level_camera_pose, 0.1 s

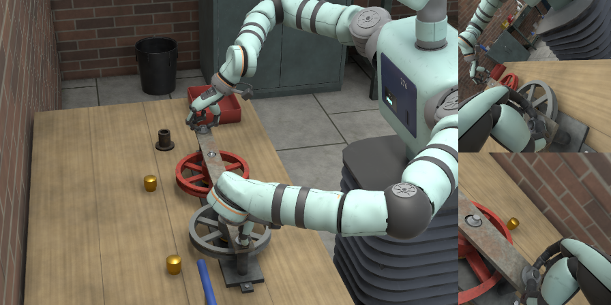R -62 872 1487, -1 100 0, -98 -1 -21, 8, tips 12 26 90, 15 54 93, 6 38 53. L 35 874 1053, -1 100 0, -15 0 -99, 3, tips 19 -29 89, 15 -52 92, 6 -37 53. Base. Camera 970, 0 53 85, 100 0 0
R484718622499600500402499479008t500500500i500500500m500500500 L509718513499600500485500401003t500500500i500500500m500500500 B500500500

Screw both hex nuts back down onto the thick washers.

R484718622499600500402499479000t504504498i502490495 L508718513500600500460500408005t496502500i500502499
